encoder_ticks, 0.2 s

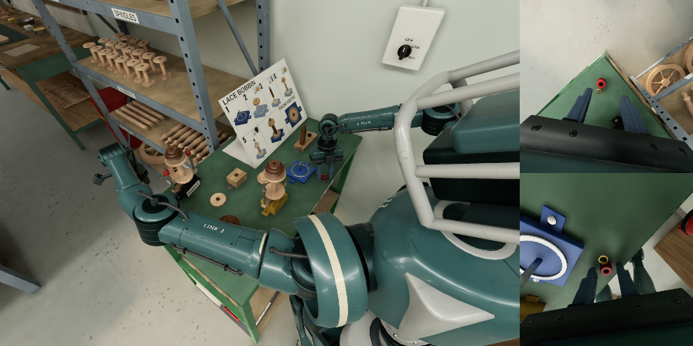R joints 96 6 -113 71 -63 78 -119, 460 2 19, -25 1 -97, -6 -100 0, 32. L joints 96 64 -108 38 -78 84 52, 460 652 64, 0 -1 -100, 98 -19 0, 48. Torso joints 364. Base. Camera -86 329 711, 66 -10 -74, -19 -98 -4
3139,2114,761,2852,1333,2933,698,32,3138,2776,818,2477,1163,3007,2635,48,364,0,0,2048

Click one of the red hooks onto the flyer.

3139,2114,761,2852,1333,2933,698,1,3138,2776,817,2477,1163,3007,2635,48,364,0,0,2048
